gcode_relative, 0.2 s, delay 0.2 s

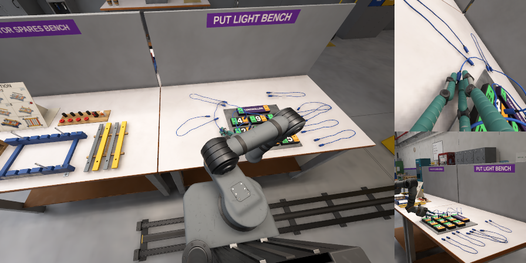R 528 -89 13, 86 25 -44, 43 11 90, 18. Base. Head -8 55. Camera 11 159 782, 57 -8 -82, -14 -99 0

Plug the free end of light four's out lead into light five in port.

G91 G1 X-0.1 Y0.4 Z-0.1 A0.0 B0.0 C0.0 S6.5
